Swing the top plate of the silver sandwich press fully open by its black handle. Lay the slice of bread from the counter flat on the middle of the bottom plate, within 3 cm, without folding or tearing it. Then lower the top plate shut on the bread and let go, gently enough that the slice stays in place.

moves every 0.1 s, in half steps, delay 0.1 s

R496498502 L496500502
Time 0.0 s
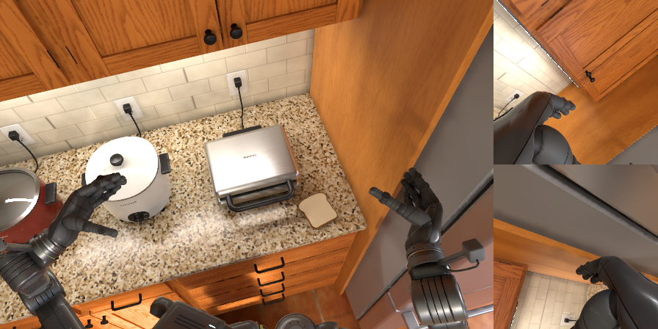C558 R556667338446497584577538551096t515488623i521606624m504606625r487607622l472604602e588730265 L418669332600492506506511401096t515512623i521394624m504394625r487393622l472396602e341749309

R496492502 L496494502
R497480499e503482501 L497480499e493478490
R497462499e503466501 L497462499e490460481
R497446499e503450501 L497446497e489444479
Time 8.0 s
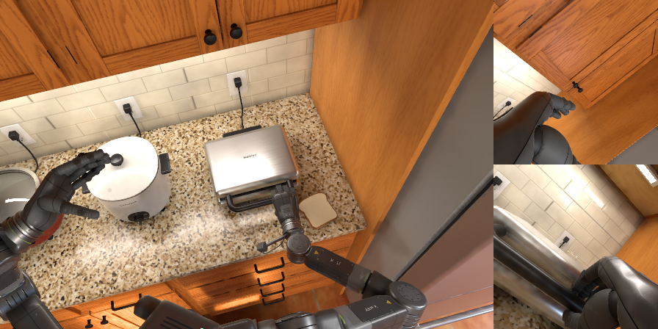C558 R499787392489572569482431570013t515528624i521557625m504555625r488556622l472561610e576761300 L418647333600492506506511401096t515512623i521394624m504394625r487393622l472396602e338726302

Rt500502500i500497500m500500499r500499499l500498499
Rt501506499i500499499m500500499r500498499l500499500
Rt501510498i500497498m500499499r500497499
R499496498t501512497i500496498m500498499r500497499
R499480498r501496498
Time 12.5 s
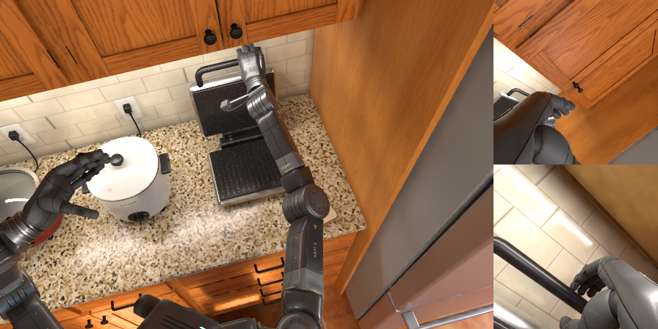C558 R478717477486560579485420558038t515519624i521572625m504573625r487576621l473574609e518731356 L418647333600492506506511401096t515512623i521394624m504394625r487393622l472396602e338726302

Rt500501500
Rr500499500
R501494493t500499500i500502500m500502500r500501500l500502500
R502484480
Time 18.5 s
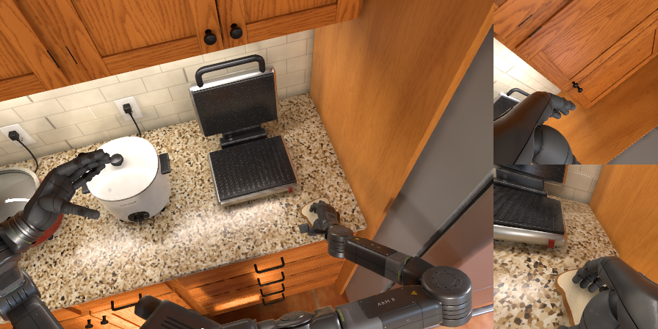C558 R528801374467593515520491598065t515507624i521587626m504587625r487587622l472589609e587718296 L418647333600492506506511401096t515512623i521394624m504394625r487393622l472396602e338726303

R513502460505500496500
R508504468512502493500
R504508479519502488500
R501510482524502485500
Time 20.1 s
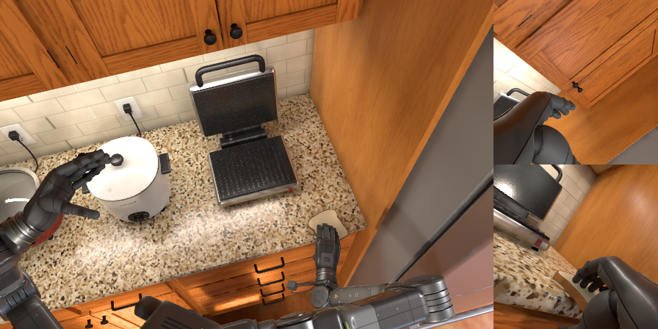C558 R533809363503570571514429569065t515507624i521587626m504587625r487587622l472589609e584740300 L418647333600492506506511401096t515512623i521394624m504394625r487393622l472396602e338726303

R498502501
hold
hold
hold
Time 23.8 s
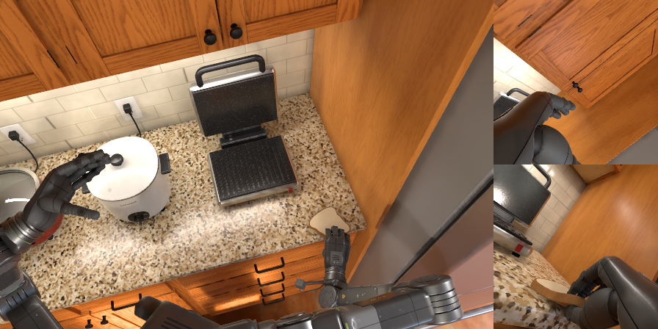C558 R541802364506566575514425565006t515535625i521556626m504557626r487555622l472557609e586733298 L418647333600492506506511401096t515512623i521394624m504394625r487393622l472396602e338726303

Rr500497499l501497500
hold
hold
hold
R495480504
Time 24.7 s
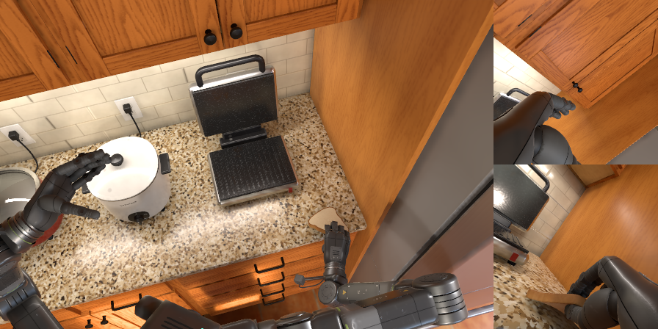C558 R540794366505566575513425565003t515536624i521554625m504555625r487549621l473551609e587728298 L418647333600492506506511401096t515512623i521394624m504394625r487393622l472396602e338726303

R469410539500488500500t500501500
R458408549502484499500
R449412559500482500500r500499500
R441424565500482500500
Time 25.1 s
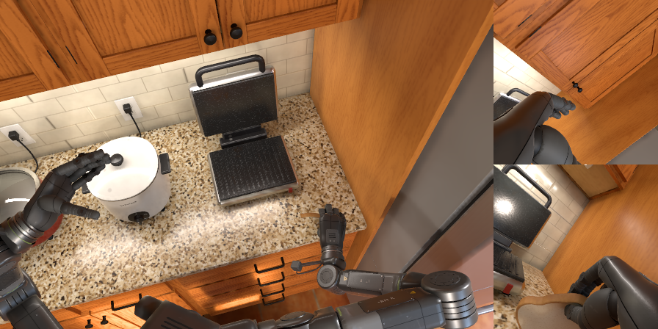C558 R533778374499566575508425566004t515535625i521553625m504555625r487549621l473551609e588718295 L418647333600492506506511401096t515512623i521394624m504394625r487393622l472396602e338726303

R437432571500482500500
R430442576500482500500l500499500
R427448579500480500500
R423458581500482500500
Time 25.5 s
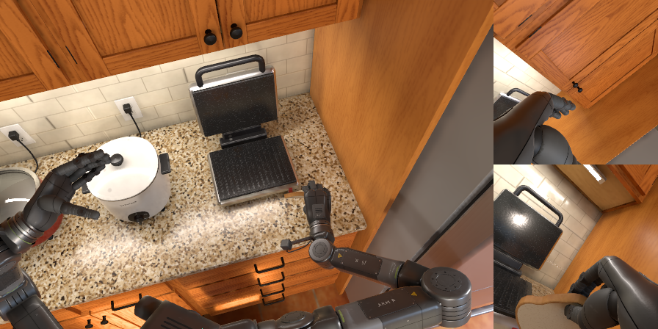C558 R521766388490566574500425567004t515536625i521553625m504555625r487549621l473550609e587720297 L418647333600492506506511401096t515512623i521394624m504394625r487393622l472396602e338726303

R423466581502482499500e475568559
R420472582503484501500e464570570
R419478585500484500500
R418486583500484500500
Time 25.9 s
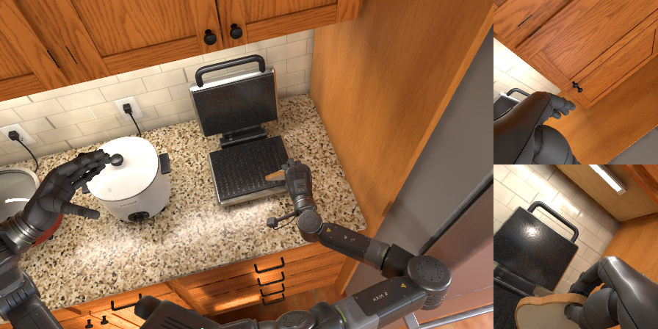C558 R506759403482566573492425566003t515536625i521553625m504555625r487549621l473550609e583733307 L418647333600492506506511401096t515512623i521394624m504394625r487393622l472396602e338726302

R420490582500484500500
R423496579500486500500
R426500577500486500500
R432506570500488500500e438524563
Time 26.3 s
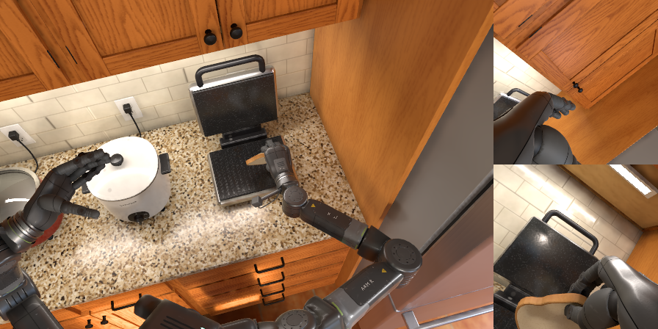C558 R490758419474566570485426565003t515536625i521553625m504555625r487549621l473550609e572743322 L418647333600492506507511401096t515512623i521394624m504394625r487393622l472396602e338726302

R437510566500490500500e440516558
R443516559500490500500
R448520552500490500500
R460526543
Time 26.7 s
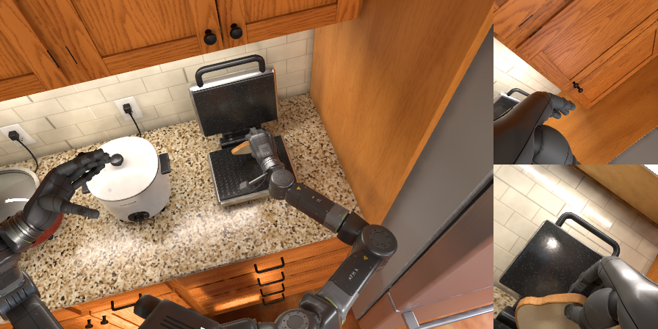C558 R478760432469566568480426564003t515536625i521553625m504555625r487549621l473550609e561747333 L418648333600492506507511401096t515512623i521394624m504394625r487393622l472396602e338726302

R470534532500496500500
R488542507497498499500
R503544486
R513540469495500498500
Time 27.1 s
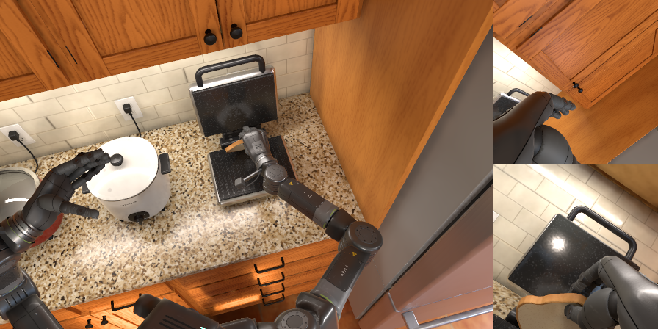C558 R473767437467567566478426564003t515536625i521553625m504555625r487549621l473550609e553751337 L417648333600492506506511401096t515512623i521394624m504394625r487393622l472396602e338726302

R516536461495500498500
R518532460495500498500
R515532459495500498500e524502479
R516530461495500498500
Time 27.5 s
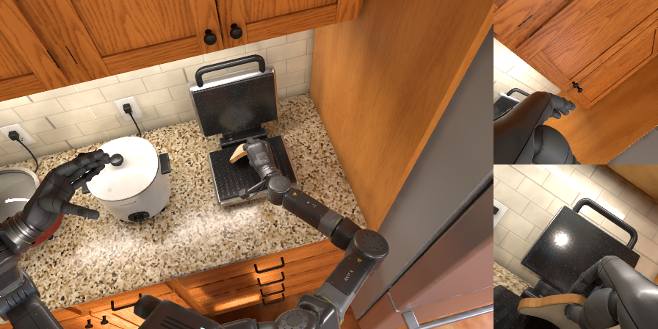C558 R476775430468570564477429566003t515536625i521553625m504555625r487549621l473550609e557754332 L418647333600492506506511401096t515512623i521394624m504394625r487393622l472396602e338726302

R514530461495500498500
R516532465495500498500
R513532469495500498500
R511532474
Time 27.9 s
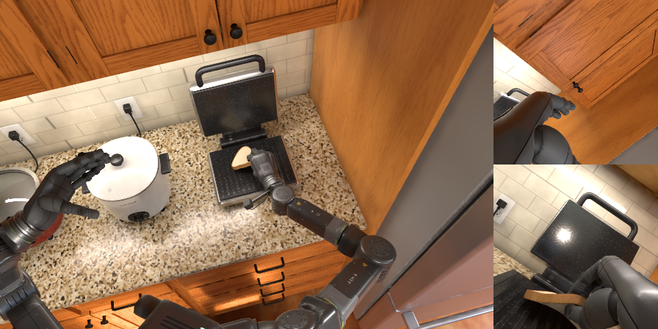C558 R479781423469573561476431569003t515536625i521553625m504555625r487549621l473550609e561755328 L418647333600492506506511401096t515512623i521394624m504394625r487393622l472396602e338726302

R507530480497500499500i500499500
R504518485t500499500i500502501m500502501r500504501l499504500
Rt500496500i500507501m500507501r501507500l498510501
R500498496t500494499i500512500m500509500r500512500l498515500
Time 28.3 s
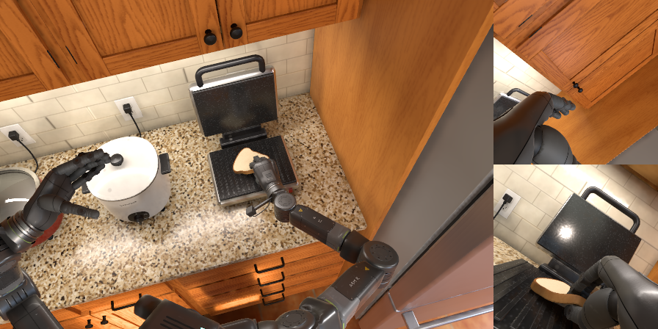C558 R481786419469574560476433570005t515535625i521554626m504556625r487551622l472552609e563757325 L418647333600492506506511401096t515512623i521394624m504394625r487393622l472396602e338726302

Rt500495500m500507500r501509499l500511500
Ri500505499r500508500
Rr500506500l501504500
hold
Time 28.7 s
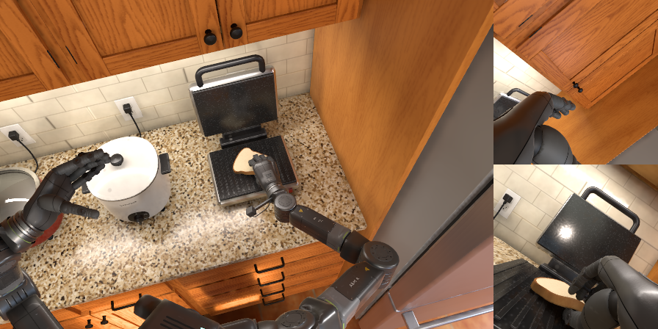C558 R481786419469574560476433570020t515529625i521565625m504564625r488562621l472565610e563757325 L418647333600492506506511401096t515512623i521394624m504394625r487393622l472396602e338726302

hold
hold
R500496496
hold
hold
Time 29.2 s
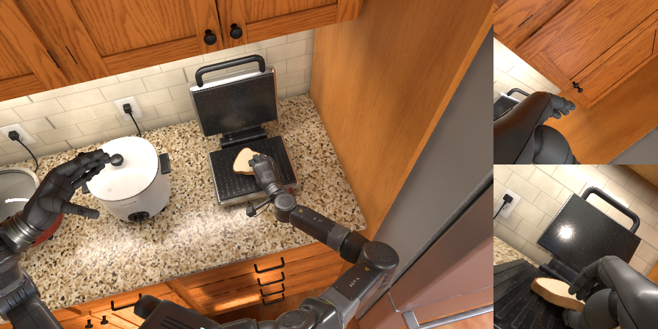C558 R481786419469574560476433570020t515529625i521564625m504564625r488565621l472567610e563757325 L418647333600492506506511401096t515512623i521394624m504394625r487393622l472396602e338726302

hold
R507496480
R516494461
R522488445
R523476442t500499500i500502501m500502500r500501500l500501500e539468470
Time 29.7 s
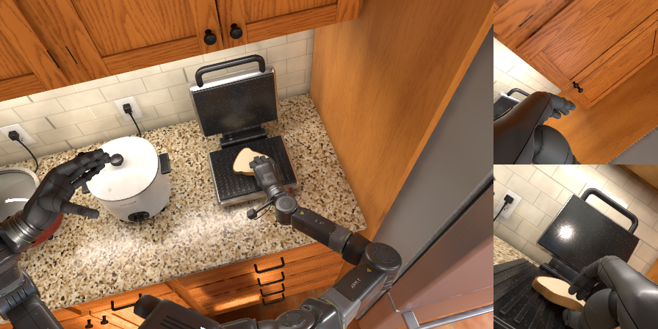C558 R482786416469574560476433570020t515529625i521564625m504564625r488565621l472567610e565756323 L418648333600492506506511401096t515512623i521394624m504394625r487393622l472396602e338726302

R520448455
R513420475502502499500t500498500i500502500r500501500l500502500
R506398498506506498500t500493500i500506500m500506500r500507500l500507500
R500388515508508499500t500498500i500501500m500501500r500501500l500501500
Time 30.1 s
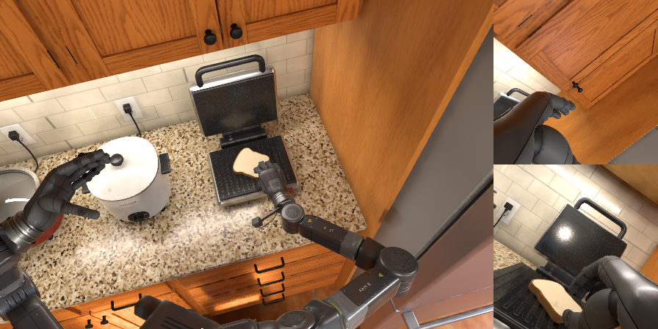C558 R486778408470573561476432570023t515528625i521566626m504566625r488566621l472568610e572749319 L418647333600492506506511401096t515512623i521394624m504394625r487393622l472396602e338726302

R497386529508506499500t500495500i500505500m500505500r500505500l501505500
R495386539508506499500t500493500i500507500m500507500r500507500l501507500
R493390549508506499500e479470542
R493394555508508499500e472470547
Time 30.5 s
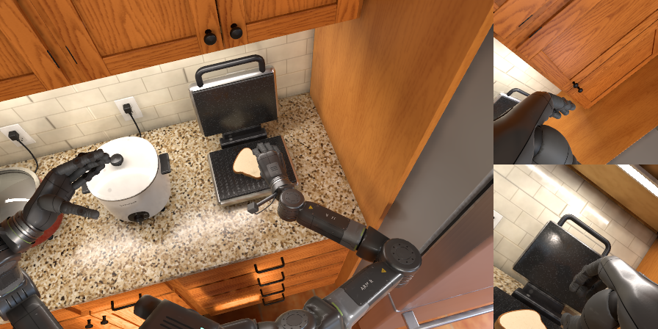C558 R486756413473571566479429567035t515522625i521572626m504572625r487573622l473575610e572743323 L418647333600492506506511401096t515512623i521394624m504394625r487393622l472396602e338726302

R493398560508508499500
R491400565508508499500
R489404570508508499500
R488408575508506499500
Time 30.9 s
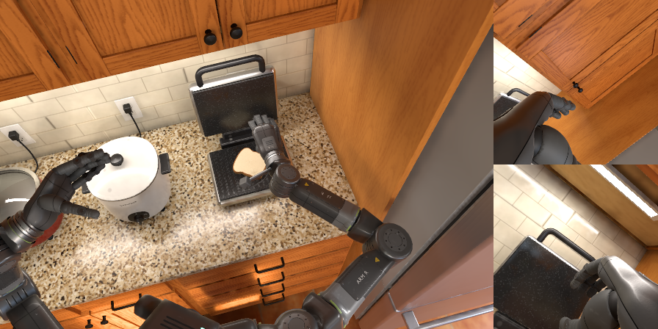C558 R485737425477567570481426565044t515517625i521576626m504576625r487577622l473579610e566737332 L418647333600492506506511401096t515512623i521394624m504394625r487393622l472396602e338726302

R488414579510506498500
R488418583510506498500e440466552
R487428591508508499500
R486436595508508499500
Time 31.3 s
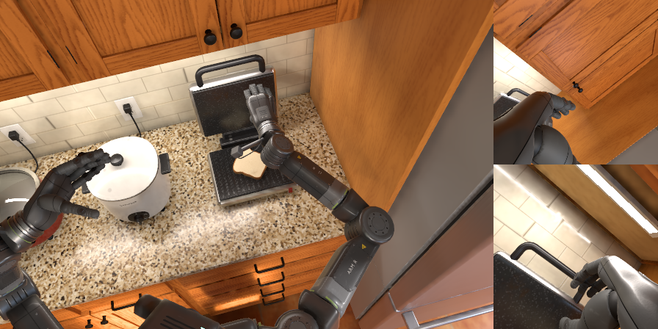C558 R483720441481564575483423562044t515517625i521576626m504576625r487577622l473579610e555732342 L418647333600492506506511401096t515512623i521394624m504394625r487393622l472396602e338726302

R484454600507506497500
R483468603507504497500
R484490596506504499500
R485508587
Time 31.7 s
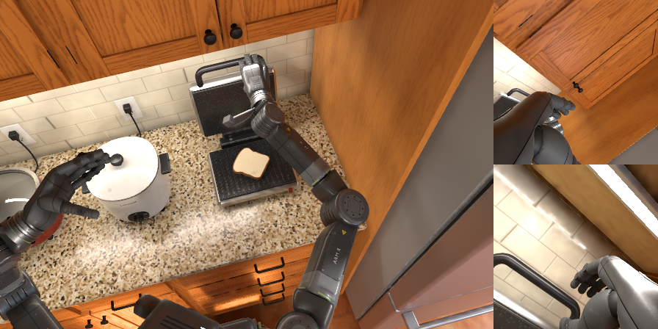C558 R480710460485561578484421559044t515517625i521576626m504576625r487577622l473579610e539726351 L418647333600492506507511401096t515512623i521394624m504394625r487393622l472396602e338726302

R488524573
R490530559t500505500i500496500m500497500r500497500l500499500
R495532544t500508500i500494500m500495500r500495500l500497500
R496526532i500493500m500495500r500495500
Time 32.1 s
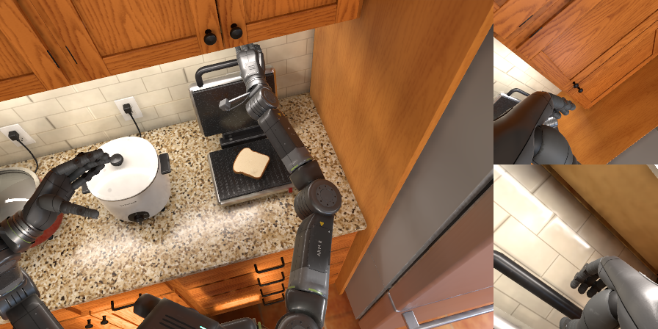C558 R477713476486560579485420558042t515518625i521576626m504576625r487576622l473579610e524723356 L418648333600492506506511401096t515512623i521394624m504394625r487393622l472396602e338726302

R499514518t500506500i500493500m500495500r500495500l500497500
Rt500505500i500493500m500495500r500495500l500497500
Rt500505500i500493500m500495500r500495500l500497500
Rt500505500i500493500m500495500r500495500l500497500
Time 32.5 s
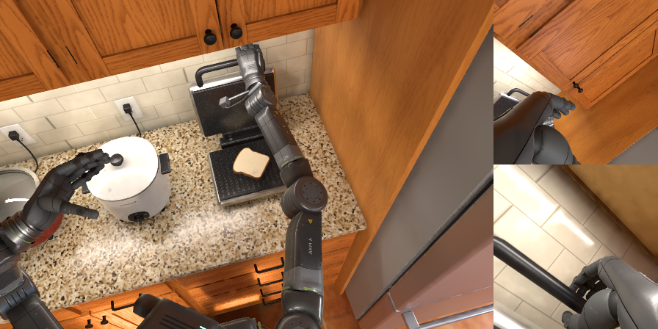C558 R476717481486560579485420558026t515527625i521567626m504569626r487570622l473575610e517722357 L417647333600492506506511401096t515512623i521394624m504394625r487393622l472396602e338726302

Rt500505500i500493500m500495500r500495500l500497500
Rt500501500i500493500m500495500r500495500l500496500
Rt500500499i500493499m500494499r500495500l500496500
Ri500492499m500494500r500495500l500496500
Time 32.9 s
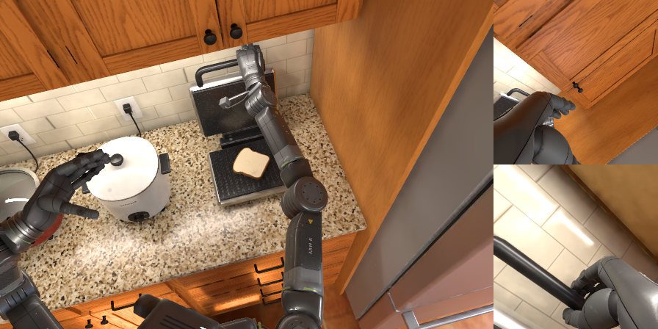C558 R477717480486560579485420558015t515530625i521558626m504563626r487563622l473571610e517722357 L418647333600492506506511401096t515512623i521394624m504394625r487393622l472396602e338726302

Ri500496499m500495500r500495500l500495500
Ri499499499m500495500r500495500l500495500
Rm500495500r500495500l500494500
Rm500495500r500499500l500494500
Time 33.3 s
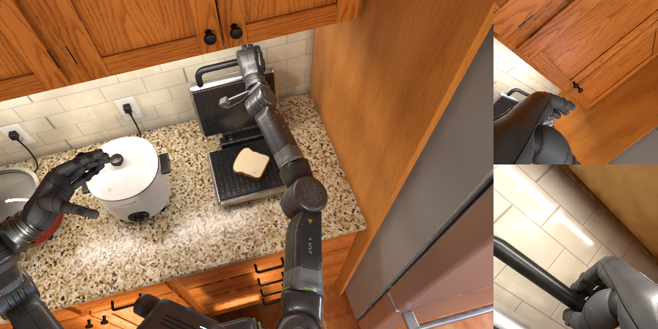C558 R476717481486560579485420558011t515529624i521554626m504556625r487557622l473565610e517722357 L417648333600492506506511401096t515512623i521394624m504394625r487393622l472396602e338726302

Rt500504499i500497499m500500499r500498499l500491500
Rt501509498i500495499m500500499r500498499l500490499
Rt501513497i500493498l500493499
R503496486m500498499l501497499
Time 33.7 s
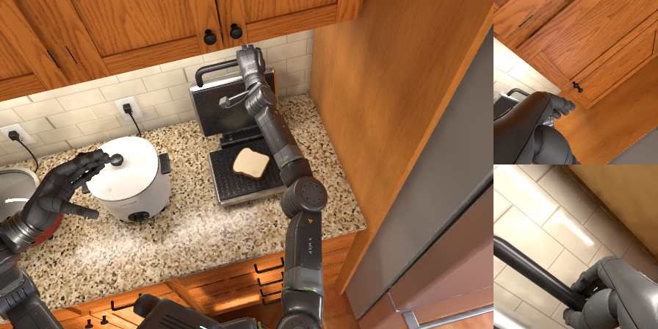C558 R476717481486560579485420558008t515530624i521553625m504554625r487556622l472557610e517722357 L418647333600492506506511401096t515512623i521394624m504394625r487393622l472396602e338726302

R508492468t501513497i500494498r501498499l502497499e545510494
R513490444498502501500e572522486
R519488422i499494498
R525490405496500500500l501497499
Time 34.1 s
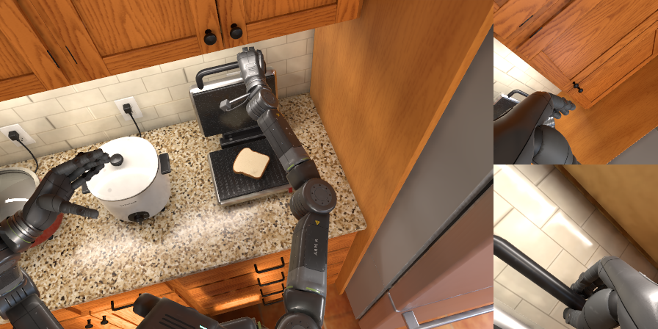C558 R478716476487560579484420558007t515531624i522553625m504553625r488556622l472557610e525724356 L417648333600492506506511401096t515512623i521394624m504394625r487393622l472396602e338726302

R528496392
R529504385494500501500e597518457
R528510383494500501500e591512453
R528518383i500497499
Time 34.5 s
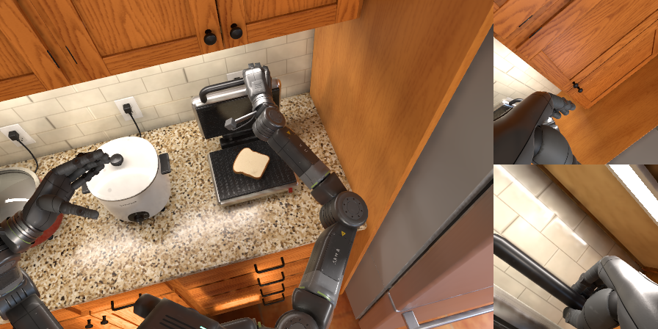C558 R483716457487562578484421560005t516532624i521551625m504552624r488555621l472557610e544730349 L418647333600492506506511401096t515512623i521394624m504394625r487393622l472396602e338726302

R527524384496498500500
R527532386496498500500t499511497
R527538391496500500500l501498499
R526546393496500500500e563504438
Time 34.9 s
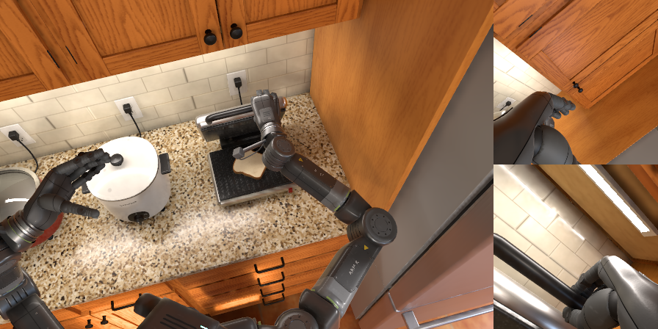C558 R488723435487564576484423562004t516532624i521550624m504552624r488554621l472556610e560734338 L418648333600492506506511401096t515512623i521394624m504394625r487393622l472396602e338726302

R524552398494500501500t498512496e558500438
R522562404493500499500i500498499l501499500e554502438
R522572408e545500442
R520578413495500498500l500499500
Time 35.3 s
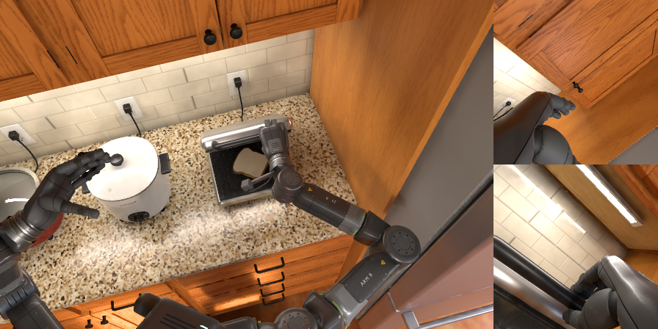C558 R493735417488566574484425564006t515530625i521551625m504552624r488555621l473556609e571735326 L418647333600492506506511401096t515512623i521394624m504394625r487393622l472396602e338726302

R518586420r500499500
R516592430493500499500m500498499
R515598437r500498499
R512598447493500499500l499500500
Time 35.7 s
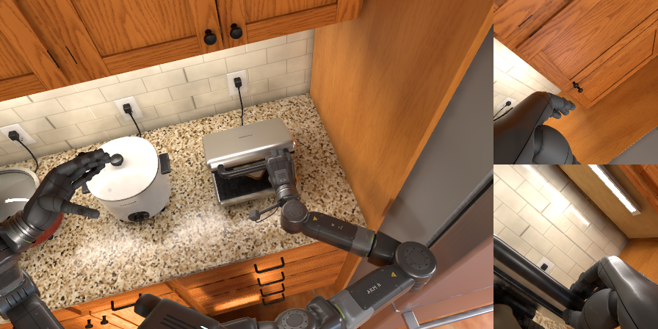C558 R497752402488568573483427566009t515529625i521553625m504554625r488556622l473556610e578736316 L418647333600492506506511401096t515512623i521394624m504394625r487393622l472396602e338726302

R510592457
R507582466496500500500
R504572474496500500500
R503558481496500500500
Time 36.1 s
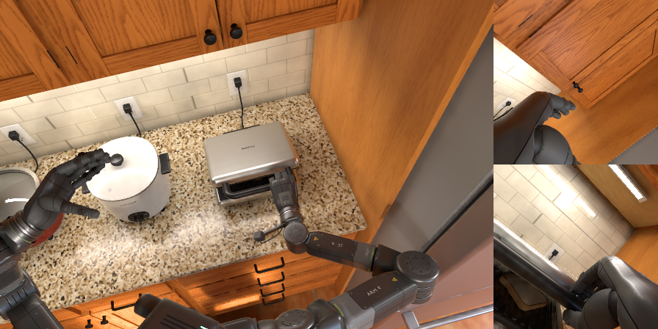C558 R499770394488570571482428567010t515529625i521553625m504554625r488557622l473557610e580739311 L418648333600492506506511401096t515512623i521394624m504394625r487393622l472396602e338726302

R502548484
R501538487496500500500
R502532488
R501526491m501495497
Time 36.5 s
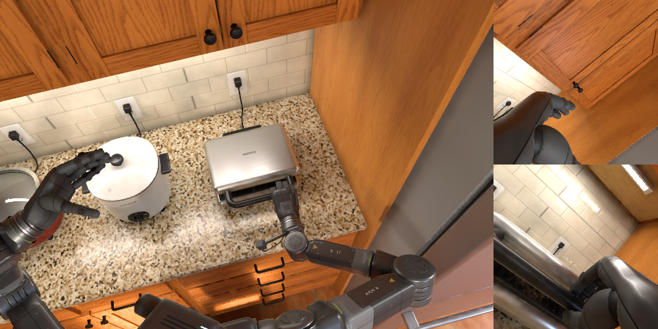C558 R499780392488571570482429568011t514528625i521554626m504555625r488557622l472557610e579743310 L418648333600492506506511401096t515512623i521394624m504394625r487393622l472396602e338726302

R501522491497500499500
R499520494t500508498i500497499m500497499r500498499
R499516494t500501500i500499500m499500500r500499500
Rt500499500i500501500m499501500r500501500l500501500
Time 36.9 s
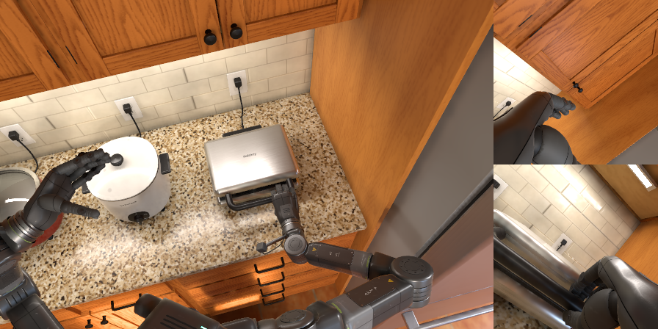C558 R499785392489571570482430569011t514528625i521554626m504555625r487557622l472557610e579744310 L418647333600492506506511401096t515512623i521394624m504394625r487393622l472396602e338726302

Rt500498500i500501500m500502500r500502500l500502500
Rt500498500i500502500m500502500r500502500l500502500
Rt500497499i500502499m500502499r500502500l500502500
Rt500494500i500512499m500512500r500508500l499511500
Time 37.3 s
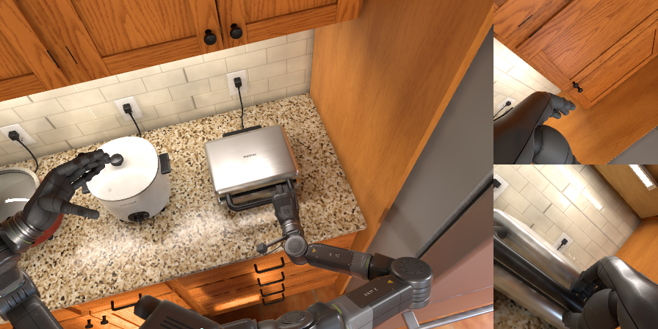C558 R499785391489571569482430569016t514526625i522557626m504558626r487560622l472559610e579745310 L418647333600492506506511401096t515512623i521394624m504394625r487393622l472396602e338726302

Rt501491500i500516499m501513499r500516499l500514499
Rt501495500i499515499m501513499r501510499l501512499
Rt500499500i499506500m500505500r500505499l501508499
Rt500502499l500503500
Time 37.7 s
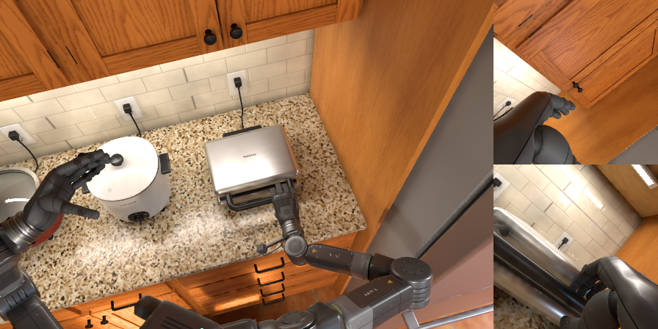C558 R499786391489572569482430569038t515519625i522572625m504571625r487573622l473573609e579745310 L418647333600492506506511401096t515512623i521394624m504394625r487393622l472396602e338726302

Rt500501500i500500501m500501501r500502500l499502500
R499496498t500499500i500502500m500502500r500503500l499502500
R504484490t500498500l500502500
R508470479t500498500m500502500l500502500
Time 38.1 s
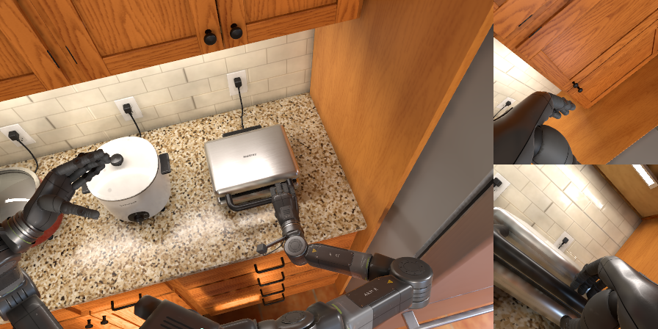C558 R499786391489572569482430570040t515519624i521575626m504574626r487575621l472577609e579745310 L418647333600492506506511401096t515512623i521394624m504394625r487393622l472396602e338726302

R519454472t500497500i500502500m500503500r500502500l500503500
R530444474i500502500r500502500
R549432481t500496500i500504500m500504500r500504500l500504500
R561426491t500498500i500502500m500502500r500502500l500502500
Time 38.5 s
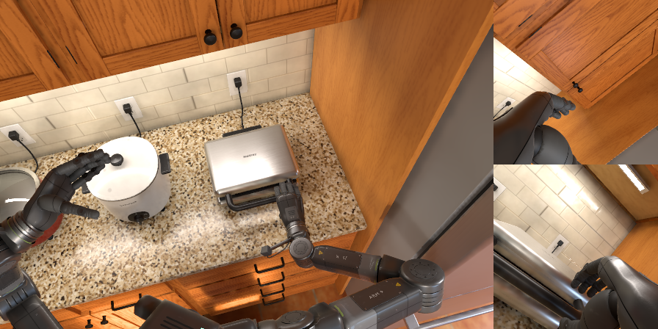C558 R504777386489572569482430569046t515517624i521577625m504577626r487578621l472580609e582738307 L418647333600492506506511401096t515512623i521394624m504394625r487393622l472396602e338726302

R567426500t500495500i500504500m500504500r500505500l500504500
R568432506t500498500i500502500m500502500r500502500l500502500
R563440510t500496500i500504500m500504500r500504500l500503500
R553450512t500498500i500502500m500502500r500502500
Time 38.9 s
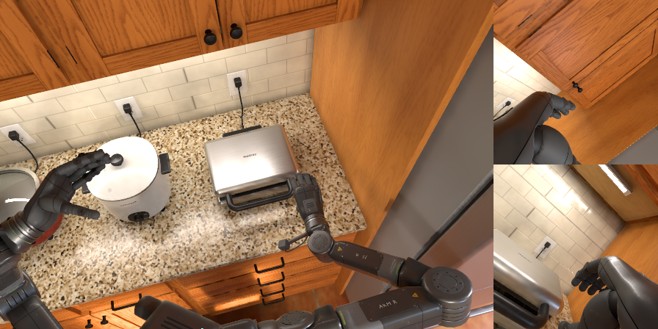C558 R517764387489572569482430569053t515513624i521581625m504581626r487582621l472584609e587720297 L418647333600492506506511401096t515512623i521394624m504394625r487393622l472396602e338726302

R539464509t500497500i500503500m500503500r500503500l500502500e505466465
R529472507
R517484504l500501500
R505494502
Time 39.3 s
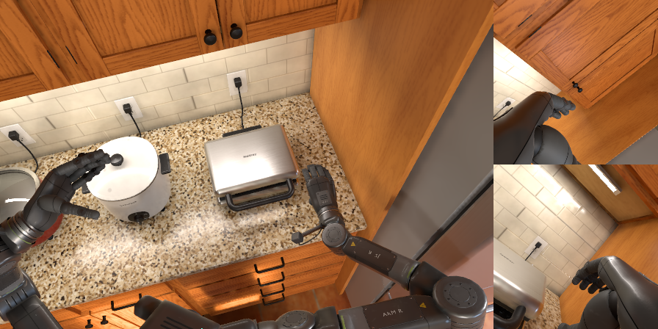C558 R525757388489572569482430569059t515510624i521584625m504584625r487585621l472586609e588711289 L418647333600492506506511401096t515512623i521394624m504394625r487393622l472396602e338726302

hold
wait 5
R496500502
hold
hold
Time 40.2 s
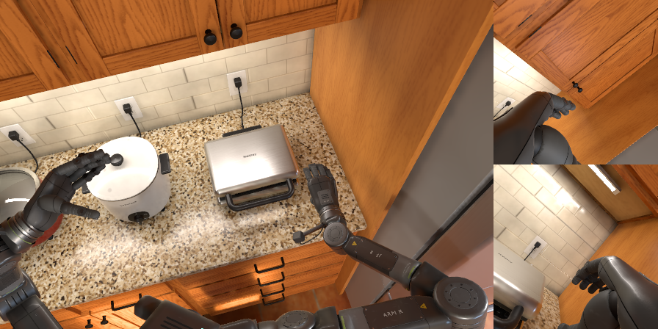C558 R525757389489572569482430569060t515510624i521584625m504584625r487585621l472587609e588711289 L418647333600492506506511401096t515512623i521394624m504394625r487393622l472396602e338726302

hold
hold
hold
hold
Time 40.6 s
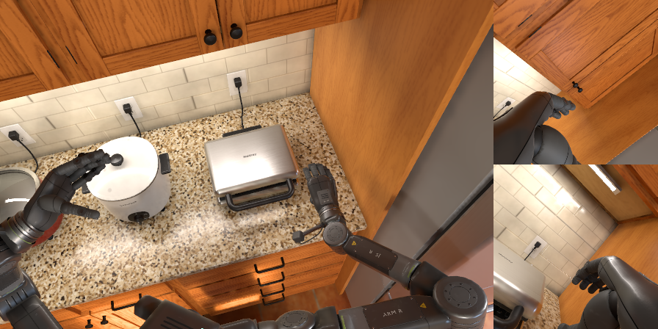C558 R525757389489572569482430570060t515510624i521584625m504584625r487585621l472587609e588711289 L418647333600492506506511401096t515512623i521394624m504394625r487393622l472396602e338726302

hold
hold
hold
hold
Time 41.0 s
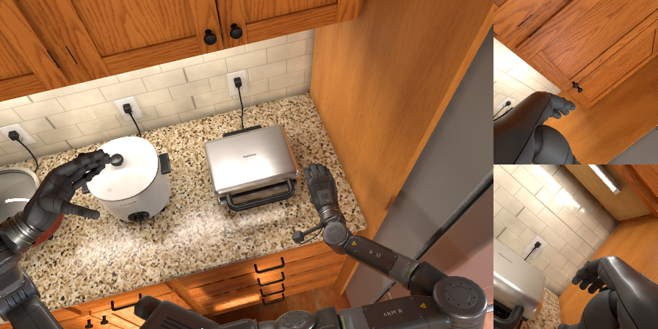C558 R525757389489572569482430570060t515510624i521584625m504584625r487585621l472587609e588711289 L418647333600492506506511401096t515512623i521394624m504394625r487393622l472396602e338726302

done
